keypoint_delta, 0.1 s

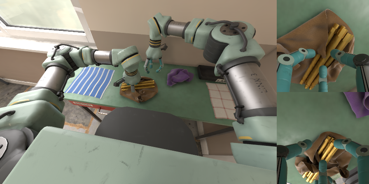R 90 417 457, 2 99 -14, 11 -14 -98, 51, tips 0 -33 147, 29 16 146, -29 17 147. L -37 452 352, -2 98 20, -92 -10 39, 36, tips 0 26 147, 22 -13 147, -23 -13 146. Base. Head 10 56. Camera 1247, 0 83 56, 100 0 0

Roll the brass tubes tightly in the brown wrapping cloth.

R500500500t500500500i500500501m500500500 L500502499t500500500i500500500m500499500
